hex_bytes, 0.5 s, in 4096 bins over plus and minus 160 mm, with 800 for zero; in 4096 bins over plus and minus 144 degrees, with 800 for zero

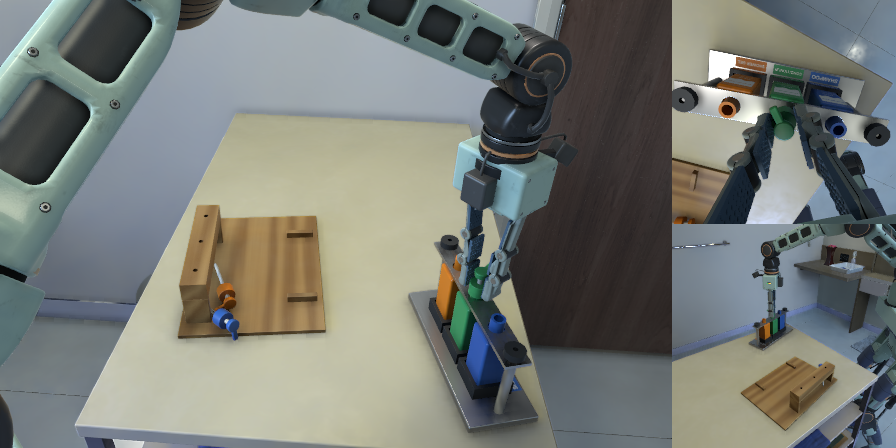R 196 478 569, 0 100 0, 61 0 -79, 25. Base. Camera 623, 1 57 82, 100 -2 0

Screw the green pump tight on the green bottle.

8018037F7802800817B4B800800800
